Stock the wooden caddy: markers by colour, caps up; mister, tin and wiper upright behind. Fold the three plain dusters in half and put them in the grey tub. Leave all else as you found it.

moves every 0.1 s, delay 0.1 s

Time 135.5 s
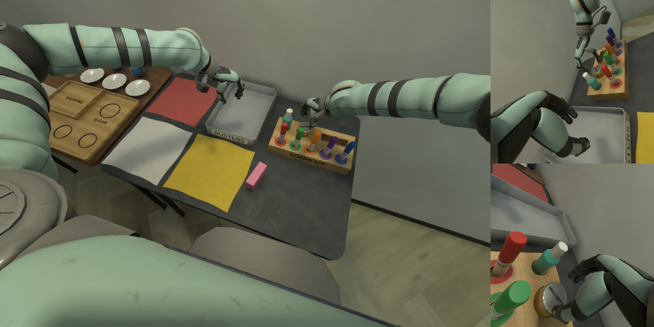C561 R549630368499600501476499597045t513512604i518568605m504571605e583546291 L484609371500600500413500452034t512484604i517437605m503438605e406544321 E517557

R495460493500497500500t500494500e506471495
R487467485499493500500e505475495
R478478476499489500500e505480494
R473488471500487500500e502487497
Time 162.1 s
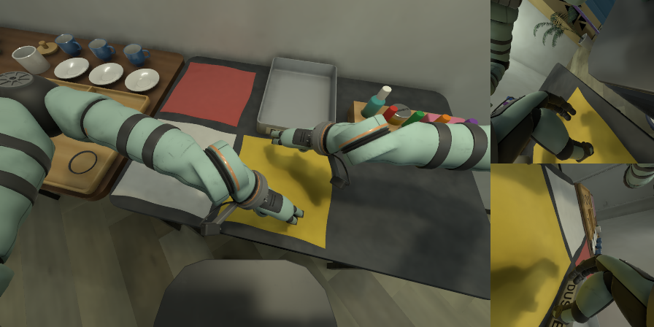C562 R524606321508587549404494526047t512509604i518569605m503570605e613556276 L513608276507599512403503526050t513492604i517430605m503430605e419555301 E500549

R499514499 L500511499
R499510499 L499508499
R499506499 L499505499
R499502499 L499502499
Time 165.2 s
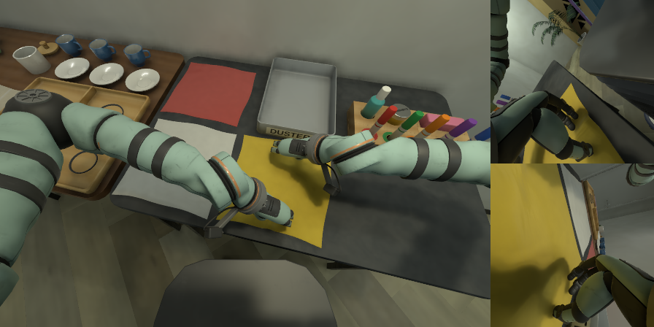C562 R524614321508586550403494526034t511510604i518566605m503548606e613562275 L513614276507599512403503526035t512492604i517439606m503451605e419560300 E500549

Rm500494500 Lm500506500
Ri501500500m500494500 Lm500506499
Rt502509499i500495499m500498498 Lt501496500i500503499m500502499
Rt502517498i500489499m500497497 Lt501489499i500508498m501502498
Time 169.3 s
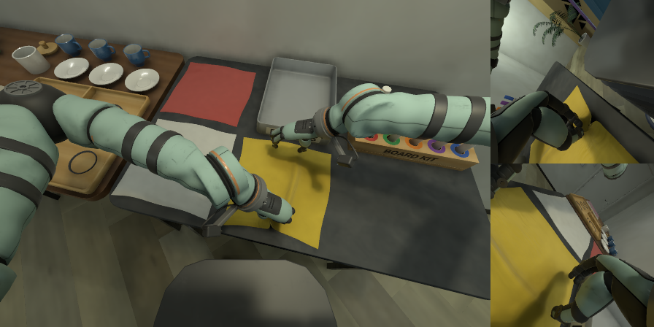C562 R525608320500599516403496526049t513508604i518570605m503570605e612548279 L513610276507599512403503526000t513468602i518458604m504461603e419557301 E500549

Lt500497501
Lt500497501i500501500
Li500500501m500498500
R499499499499500500500t500494500i500506500m500506500 L500499499499500500500t500505500i500491500m500490500
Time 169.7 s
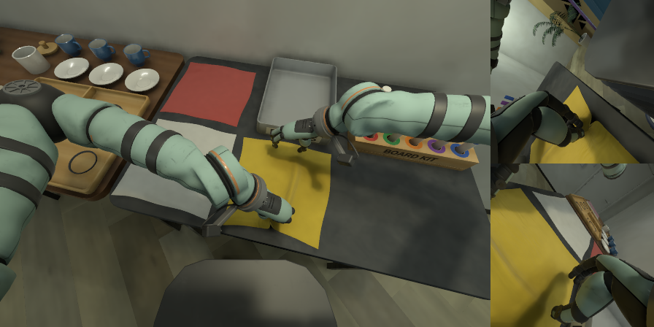C562 R525608320500599515403496526049t513508604i518570605m503570605e612548279 L513610276507599513403503526000t512469604i518458605m504459605e419557301 E500549

R500500500498500500500t500489500i500511500m500511500 L500501500497500501500
R500500501496500501500t500484500i500516500m500516500 L500503501496500502500
R499500501496500501500t500486499i500513499m500514500 L499504501495500502500
R500501500496500501500 L499505501495500501500
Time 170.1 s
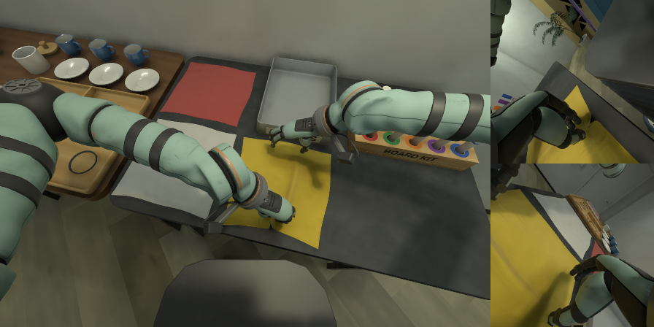C562 R525608320499599511403497526070t513498605i518581606m503581606e611548279 L513611276505599509403503526010t512472604i518450605m504449605e420556301 E500549

R500501500496500500500 L499505500496500501500
R500500500497500500500 L499505500
R499499500498499501500 L500504499
R499499499 L500502498500500500500
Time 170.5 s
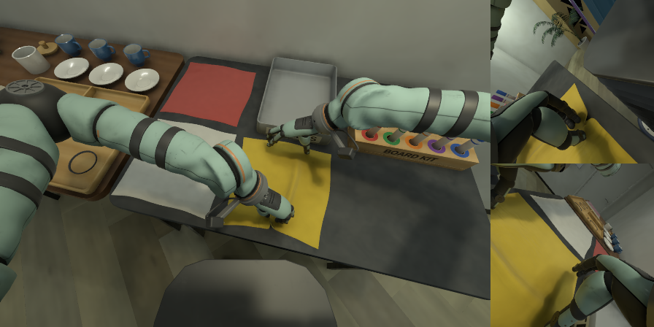C562 R525609321499600505403497526080t513490603i518589604m503589606e610548280 L513614277503600503403503526012t512473604i518449605m504449605e420557301 E500549

R500499499499500500500 L499501499
Lt501499500
hold
Lt501500500i500499500m500499500
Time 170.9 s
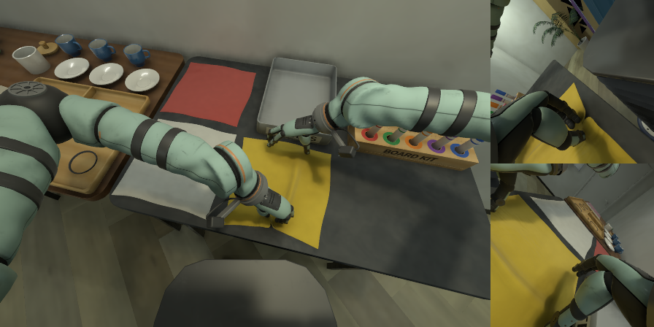C562 R525610321498600504403497525080t513490603i518589604m503589606e610549280 L513614277503600503403503526012t512473604i518449605m504449605e420557301 E500549

Lt501506500i500492500m500492501
Lt501514500i499485499m500485500
Lt501522500i499478499m500479500
Lt501530499i499473498m500474498
Lt502536497i500478499m500473497
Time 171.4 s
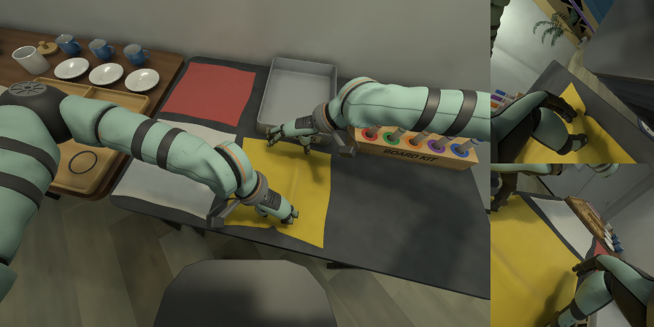C562 R525610321498600504403497526080t513490603i518589604m503589606e610549280 L513614277503600503403503526030t513479604i517436605m503436605e420557301 E500549

Lt502538494i500485500m500483499
L498501499t502537489i501493501m500491501
Lt501524489
Lt499501500i501499500m500500501
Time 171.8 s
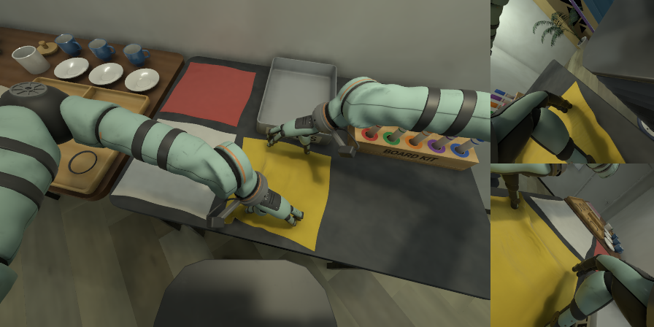C562 R525610321498600503403497526080t513490603i518589604m503589606e610549280 L513615277503600503403502526080t514519600i517412604m503410604e420558301 E500549

Lt498490505i500499500
Lt498487506
Lt499491504
Lt499495502
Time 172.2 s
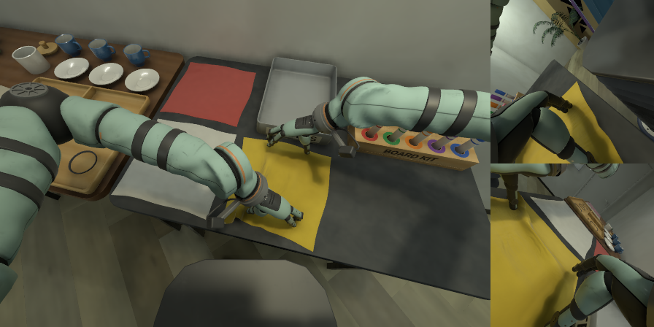C562 R525609321498600504403497526080t513490603i518589604m503589606e610549280 L513615277503600503403503526080t513515602i518412604m503410605e420558301 E500549

Lt500495502
Lt499495502
R499501498
R498506498
R498508498 Lt500495501
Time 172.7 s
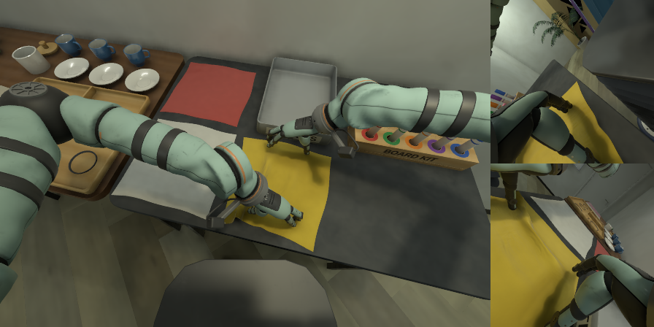C562 R525610321498600504403497526080t513490603i518589604m503589606e610549280 L513614277503600503403502526080t513512603i518412605m503410605e420558301 E500549

R499508498 Lt500495502
R500506498
R499504498
R499502498
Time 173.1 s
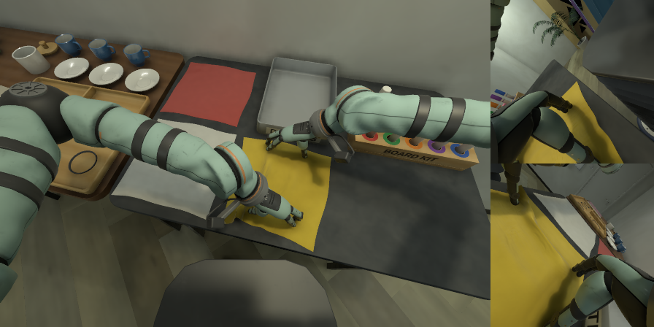C562 R525614320498600503403497526080t513490603i518589604m503589606e610551280 L513614277503600503403502526080t513511603i518412605m503410605e420557301 E500549

hold
hold
Rt501503501i500497501m500497500 Lt500495501
Rt500509501i500492501m500491500
Rt500512501i500487501m500489500
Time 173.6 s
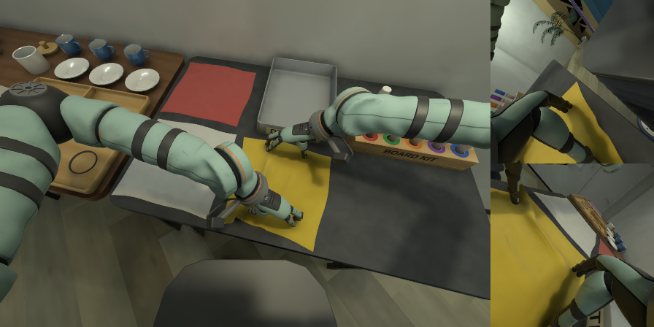C562 R525614320498600504403497526080t512489603i518587605m503588605e610552281 L513614277503600503403502526080t513511603i518412605m503410605e420557301 E500549

Rt500514501i500488500m500488500
Rt501507501i500499500m501500500 Lt500496501
Rt501509501i500499500m500498500 Lt500498500
Rt501512501i500496500m500497500 Lt500500499
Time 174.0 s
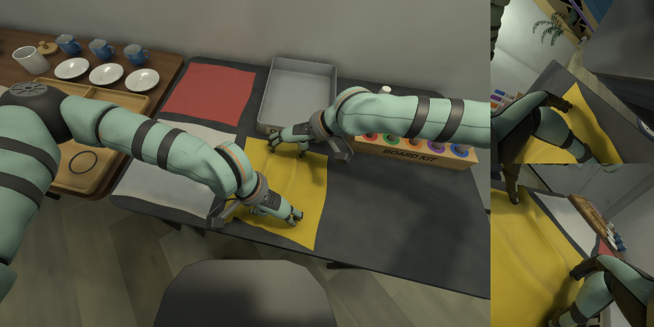C562 R525614320499600504403498526068t512497604i518577606m503580605e610552281 L513615277503600503403502526080t512509603i518412605m503410605e420558301 E500549

Lt500503499
Lt500505498
Rt501512501i500498500m500497500
Rt501512501i500498500
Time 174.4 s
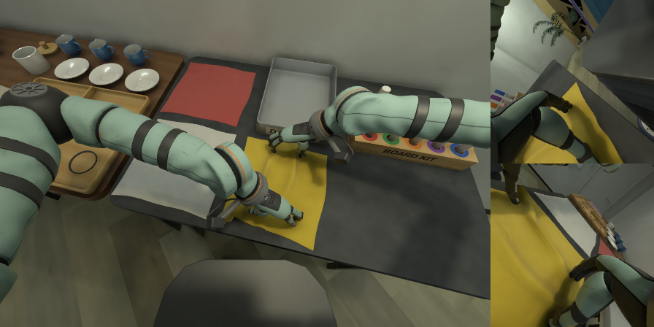C562 R525614320499600503403498526063t512499604i518572606m503577605e609551281 L513615277503600503403502526080t513512601i518412605m503410605e420558301 E500549

Lt500499502
Rt501512500m500498500 Lt500498503
Ri500499500
Rt501512500m500498500 Lt500497501
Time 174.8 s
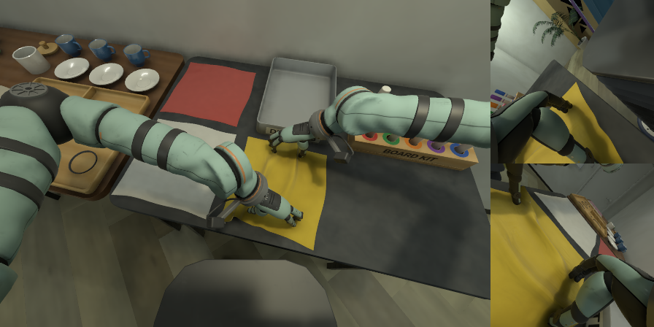C562 R525614320499600503403498526060t512501604i517571606m503575605e610551281 L513615277503600503403502526080t512513602i518412605m503410605e420558301 E500549

Rt501512500i500498500m500498500
Rt501512500i500497500m500497500 Lt501496501
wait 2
Rt501510500 Lt501496501
Rt501508500i500501500
Rt501507500
Rt501506500
Ri500501500
Rt501505500
Ri500502500
hold
Lt500498500
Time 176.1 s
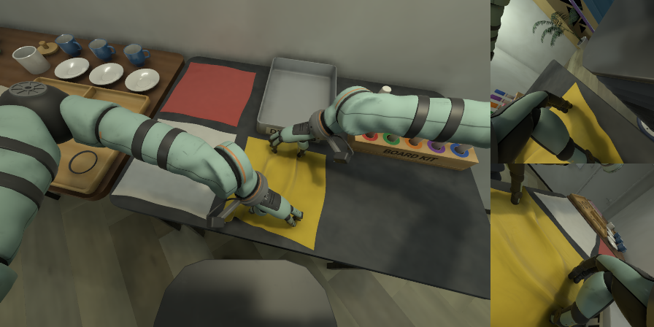C562 R525614320499600503403498526055t512503604i517570606m503572605e610551281 L513614277503600503403502526080t513510603i518412605m503410605e420557301 E500549

Rm500501500
Lt501497500
Lt501497500
hold
Lt501497501
hold
Rt501505501
hold
Lt500498500
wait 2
Rt501507500i500499500m500499500
hold
Rt501511500i500497500m500498500
Rt501512500i500496500m500498500
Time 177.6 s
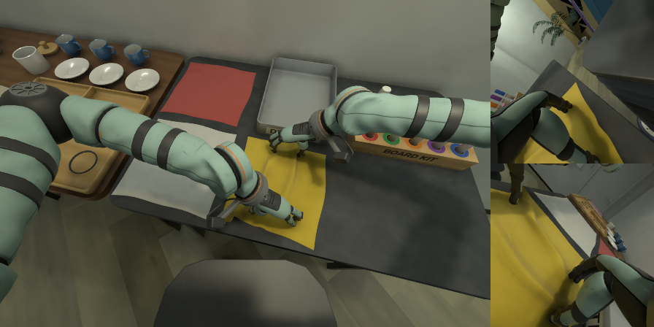C562 R525614320499600503403498526055t512504604i517570606m503572605e610551281 L513614277503600503403502526080t513507603i518412605m503410605e420557301 E500549

Rt501512500
hold
Rt501512500i500498500m500498500
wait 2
Rt501512499i500498499m500498499 Lt501499500
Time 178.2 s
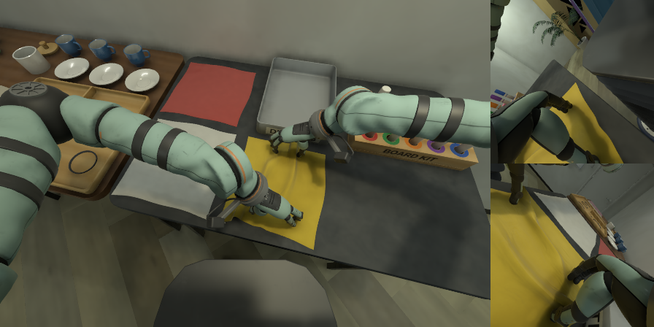C562 R525614320499600503403498526049t512506605i517566606m503570605e610551281 L513614277503600503403502526080t513507603i518412605m503410605e420558301 E500549

hold
Rt501512499
Rt501512499i500498500m500498500
hold
Rm500498500
Rt501512499i500498500m500498500
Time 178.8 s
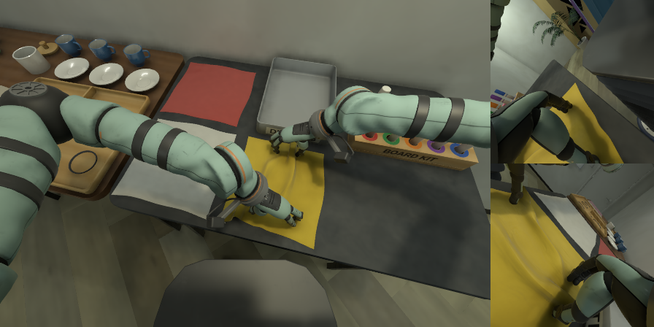C562 R525614320499600503403498526042t512510604i517562605m503566605e610551281 L513614277503600503403502526080t513507603i518412605m503410605e420558301 E500549

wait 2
Rt501511499i500498500m500498500
hold
Rt501511499i500498500
Rm500499500
Ri500499500m500499500 Lt500499500
Rt501510499i500499500m500498500
Rt501510499i500499500
Rt501510499i500498500
Rt501510499m500499500
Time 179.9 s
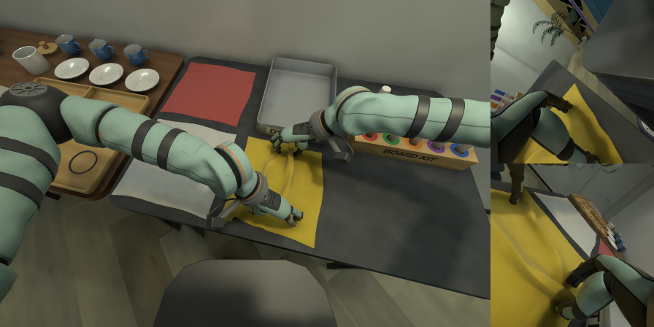C562 R525614320499600503403498526032t512515604i517558605m503562605e610551281 L513615277503600503403502526080t513507603i518412605m503410605e420558301 E500549

Rt501510499m500499500
Rt501510499i500499500
Rt501510499i500499500m500499500
Rt501510499i500498500m500498500
Rt501510499
Rt501511498
Ri500499499m500498500
Rt501511498i500498499
hold
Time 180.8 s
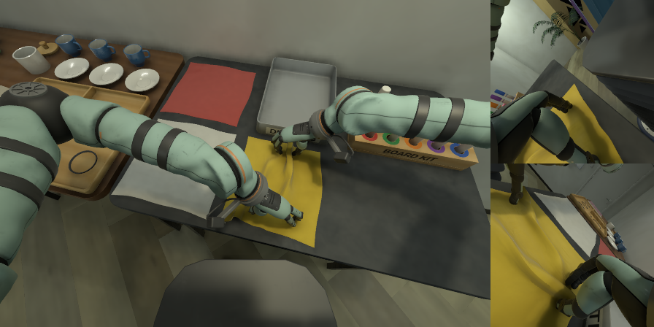C562 R525614320499600503403498526023t512520604i517554604m504558605e610551281 L513615277503600503403502526080t513507603i518412605m503410605e420558301 E500549

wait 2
Rm500499500
Rt501507499
hold
Rt501507499i500499500
Rm500499500
Rt501508499
Ri500499500
Rm500499500
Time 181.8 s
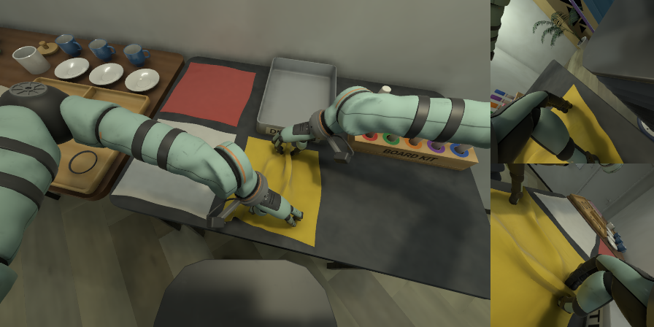C562 R525614320499600504403498526017t512523604i517552604m504556604e610551281 L513615277503600503403502526080t513507603i518412605m503410605e420558301 E500549

Ri500499500
Rt501508498i500499500m500499500
Ri500499500m500499500
Rt501508498i500499500
hold
hold
Rt501506499i500499500m500499500
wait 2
Rt501506499i500498500m500499500
hold
Rt501507499
Rt501507498m500499500
hold
Rt501505499
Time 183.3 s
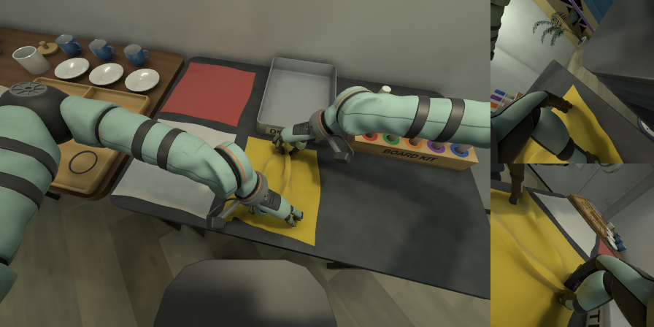C562 R525614320498600504403498526011t512527604i517549604m504553604e610551281 L513615277503600503403502526080t513507603i518412605m503410605e420558301 E500549

Rt501503499i500501500
Rt501501500m500501500
Ri500502501
hold
Ri501500500
Rt501502500
L499499499500500499500
L499499499499500498500
L499500500499500498500
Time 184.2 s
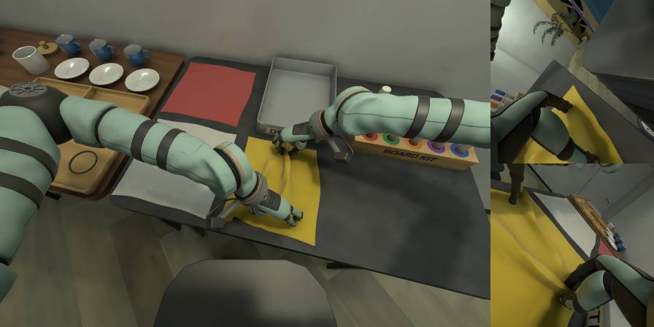C562 R525614320498600504403497526011t512527604i518550604m504553604e610552281 L513614277504600503403503526080t513507603i518412605m503410605e420558301 E500549

L499500500
Rt501501500i500501501
hold
Rm500500501
Lt500492504i500503501m500503501
Lt499486503i500509501m500509501
Lt499483501i500512500m500512500
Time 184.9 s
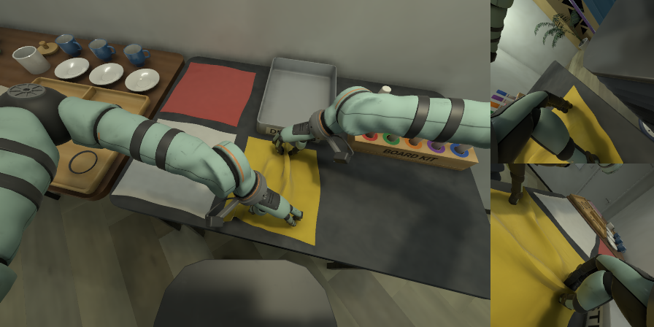C562 R525614320498600504403497526012t512527604i518551605m504553605e610552281 L513614277505600502403504526080t513506603i518412605m503411605e419558301 E500549

Lt499488500i500510500m500511500
Lt500502500i500509500m500511500
Li500506500m500512500
Rt501501500 Lt500494501i500502500m500499500
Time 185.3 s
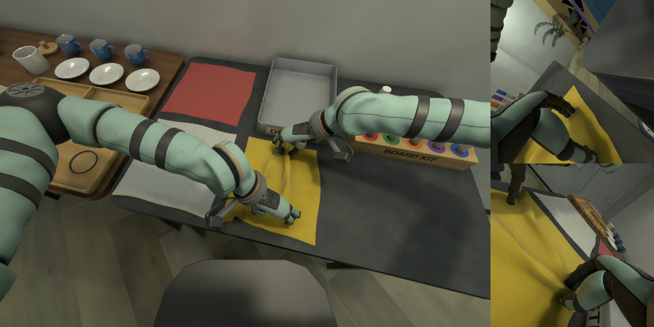C562 R525614320498600504403498526012t512527604i518551605m504553605e610552281 L512614277504600502403504526065t513501604i518425605m503423606e419558301 E500549

Lt500488500i500502500m500497499
Lt500484500i500503500m500497499
hold
Lt500485500i500503500
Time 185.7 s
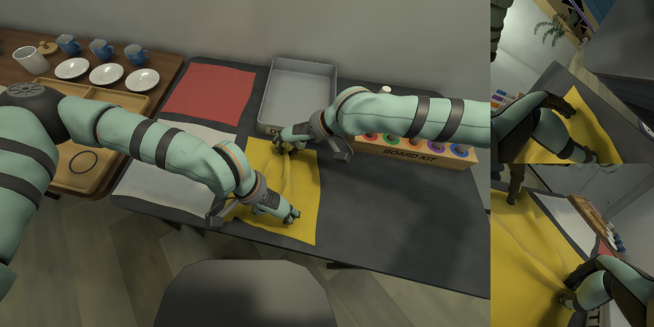C562 R525614320498600504403497526012t512527604i518551605m504553605e610552281 L512614277504600502403504526061t513501604i518430606m503426605e419558301 E500549

Lt500485500i500503500m500502500
Lm500503500
Lt501486500i500503499m500503500
Lt501485499i500503499m500503500
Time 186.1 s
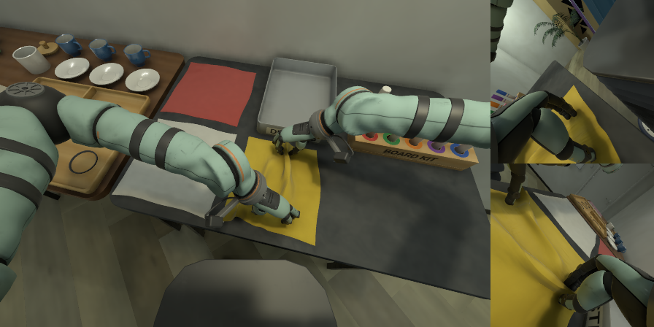C562 R525614320498600504403498526013t512527604i518551605m504553605e610552281 L512614277504600502403503526055t512498604i517433606m503427605e419557301 E500549

Lm500503500
Lt501485499i500502500
Lt501486499i500503500m500503500
Lt501486500i500504500m500504500
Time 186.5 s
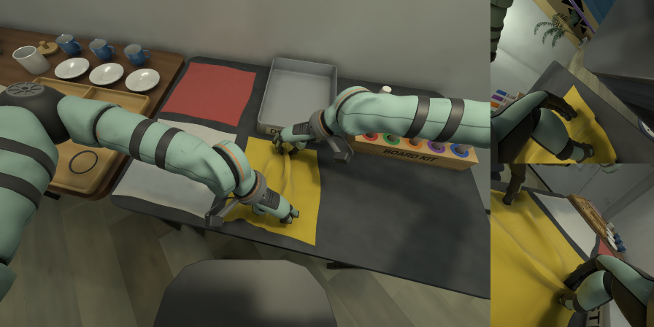C562 R525614320498600504403498526013t512527604i518551605m504553605e610552281 L512614277504600502403504526047t513493604i517436605m503431605e419558301 E500549

Li500504500
Lm500503500
Lt501488499m500502500
Lt501482497i500504499m500504499
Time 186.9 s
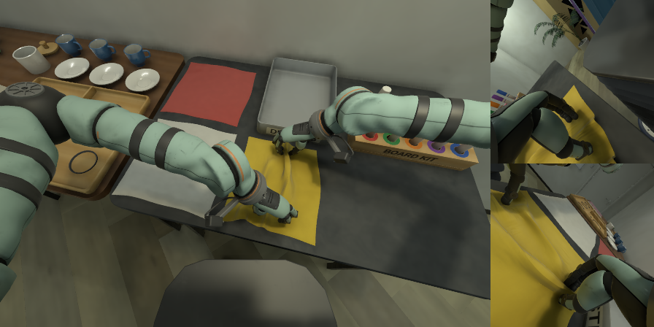C562 R525614320498600504403498526013t512527604i518551605m504553605e610552281 L512614277504600502403504526039t512491605i517441605m504436605e419557301 E500549

Lt501479496i500506498m500504499
Lt501480496i500507498m500505499
Lt501486497i500506499m500505500
Lt501492499i500505500m500505500
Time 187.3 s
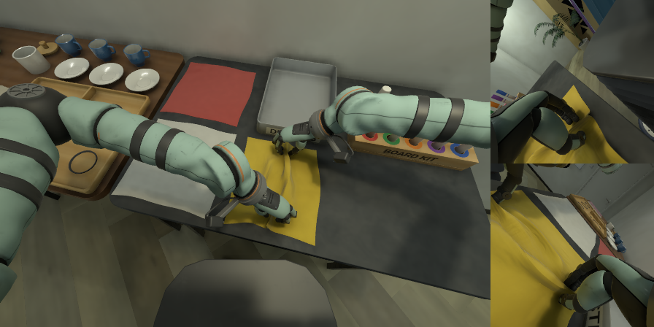C562 R524614320498600504403497526012t512527604i518551605m504553605e610551281 L512615277505600502403504526016t513473602i517448603m504440604e419558300 E500549

Lt501495500i500504500m500504500
Lt501495499i500505499m500504499
Lt500495499i500505499m500504500
Lt500495499i500505499m500504500
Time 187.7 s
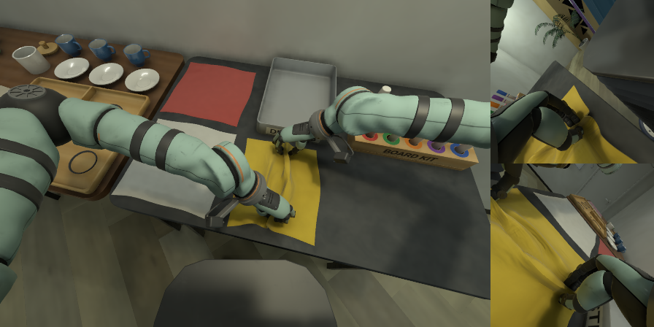C562 R525614320498600504403497526012t512527604i518551605m504553605e610552281 L513615277505600502403504526006t514467601i517451603m504446604e419558300 E500549

Lt500495499i500505499m500503500
Lt501494498i500506498m500504499
hold
Lt500495499i499505499m500502500
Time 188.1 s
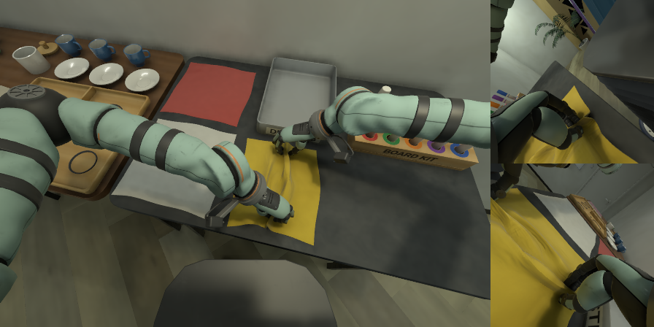C562 R525614320498600504403497526012t512527604i518551605m504553605e610552281 L513614277505600502403505526003t514466602i518453603m504449604e419558300 E500549

Lt500497499i499504499
Lt500498500i500503500
Lt500500501
Lt500502501i500501500m500499501
Lt500503501
hold
Lt500503501i500500501
Lt500503501i500499501
hold
hold
Lt500503501
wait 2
Lt500499500i500501500m500501500
Lt500494498i500505498m500503499
Lt501489496i500508497m500504498
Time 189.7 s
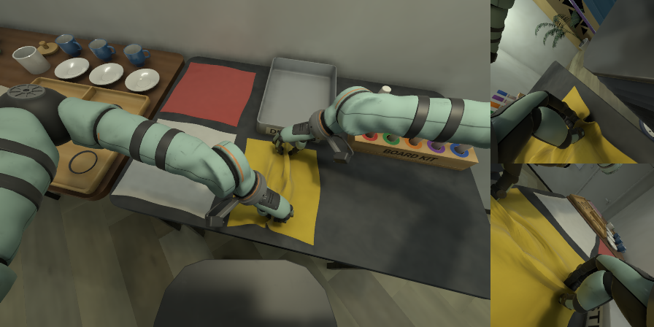C562 R524614320498600504403497526012t512527604i518551605m504553605e610552281 L513614277505600502403505526005t513469603i517453605m504450605e419558300 E500549

Lt501488495i500509496m500504498
Lt501489496
Li499508497
hold
